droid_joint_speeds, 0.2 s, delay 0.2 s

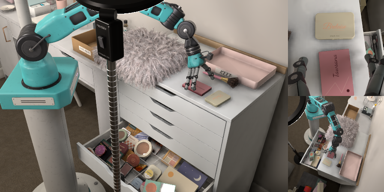R joints -9 58 69 29 32 127, 697 -25 499, 33 -36 -87, -74 -67 0, 106, tips 0 -61 122, 19 86 109, 0 60 123, -19 84 110. Camera 442 -1106 1193, 1 82 -58, 100 -1 0

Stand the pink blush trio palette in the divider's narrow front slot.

[-0.31, -0.21, 0.59, 0.12, -0.38, 0.30, 0.00, 0.000, 0.000, 0.000, 0.000, 0.000, 0.000, 0.000, 0.000, 0.000, 0.000, 0.000, 0.000]
